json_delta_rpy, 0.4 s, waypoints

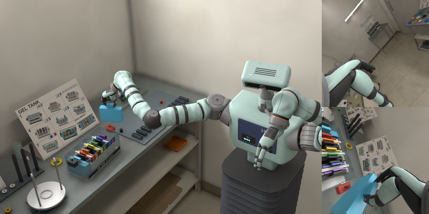R 250 -766 1111, -19 -10 -98, 47 -88 0, 22, tips 13 15 104, 12 62 105, 6 37 53. L 454 187 1352, 0 0 -100, -100 0 0, 81, tips 13 10 103, 18 -89 104, 3 -90 105. Base. Camera 1420 576 2203, -64 -55 -54, -62 78 -4

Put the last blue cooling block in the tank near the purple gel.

{"right": {"position": {"x": 40.8, "y": 3.7, "z": 8.6}, "rotation": {"roll": -0.3, "pitch": -0.2, "yaw": -16.7}, "grip": 0.09, "thumb": {"thumb_x": 0.6, "thumb_y": 16.4, "thumb_z": -3.9}, "index": {"index_x": 2.6, "index_y": -16.5, "index_z": -4.0}, "middle": {"middle_x": 0.0, "middle_y": -0.5, "middle_z": 0.3}}, "left": {"position": {"x": 0.0, "y": 0.2, "z": 0.0}, "rotation": {"roll": 0.0, "pitch": 0.1, "yaw": 0.0}}, "base": {"forward": 0.1, "left": 0.0, "turn_left": 0.0}}
